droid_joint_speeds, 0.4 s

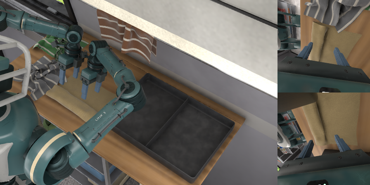R joints 101 13 -104 81 122 -89 -25, 415 -16 80, -36 0 -93, 93 -1 -36, 71. L joints 108 26 -113 91 124 -86 -34, 417 110 81, -35 0 -94, 94 -1 -35, 71. Torso joints 321. Base. Camera -255 -763 1290, 51 38 -78, 60 -80 0

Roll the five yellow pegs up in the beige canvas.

[0.25, 0.12, -0.12, 0.57, -0.36, 0.43, 0.38, 0.31, 0.24, 0.16, -0.09, 0.57, -0.41, 0.43, 0.38, 0.31, -0.001, 0.000, 0.000, 0.000]
